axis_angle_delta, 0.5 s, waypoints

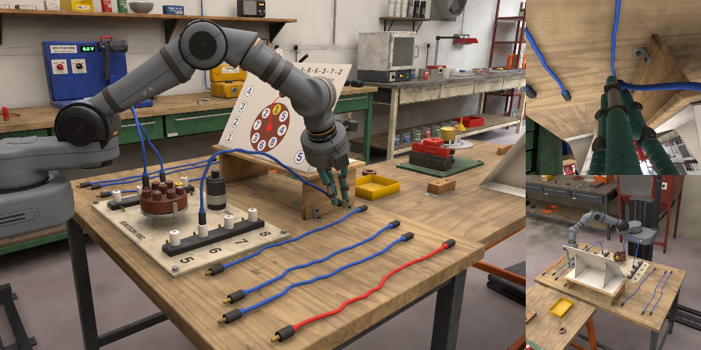R 714 -279 88, 47 17 -87, -63 75 -20, 19. Base. Camera -46 -970 446, 58 76 -29, 79 -61 -1

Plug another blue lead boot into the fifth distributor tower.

position: -11.9 3.9 4.7; rotation: 0.05 0.91 0.41 19.4; gripper: 0.0
